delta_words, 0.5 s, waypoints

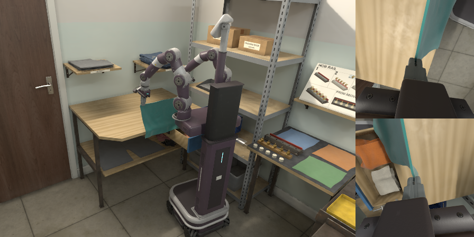R 78 741 2006, -8 99 11, -62 -14 77, 2. L -217 742 1776, -9 99 12, 62 15 -77, 3. Base. Camera 1744, 3 43 90, 100 -6 0

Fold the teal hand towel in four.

R left 39 down 38 away 49 tipaway 0 close 1 L left 39 down 37 away 49 tipaway 0 close 2 B500500500
